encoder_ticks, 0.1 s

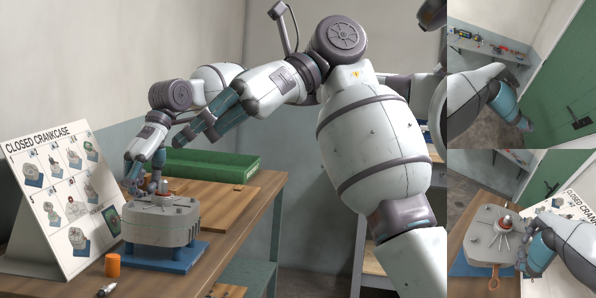R joints 116 31 -93 87 101 -51 -19, 789 35 980, 0 0 -100, 32 95 0, 9, tips 24 37 133, 26 80 135, 9 54 93. L joints 36 56 33 139 25 -115 109, 532 589 1230, 79 5 -61, 9 -100 4, 68, tips 21 2 153, 21 -118 155, 9 -54 93. Torso joints 441. Base. Camera 272 1553 1380, 21 -96 -17, -97 -23 7
3365,2402,989,3043,3194,1470,1830,9,24,37,133,26,80,135,9,54,93,2454,2684,2427,3627,2332,743,3286,68,21,2,153,21,-118,155,9,-54,93,441,0,0,2048

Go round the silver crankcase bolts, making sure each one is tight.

3365,2403,988,3045,3191,1471,1835,9,24,37,133,26,79,135,8,54,93,2453,2684,2427,3627,2332,743,3286,68,21,2,153,21,-118,154,9,-54,93,441,0,0,2048
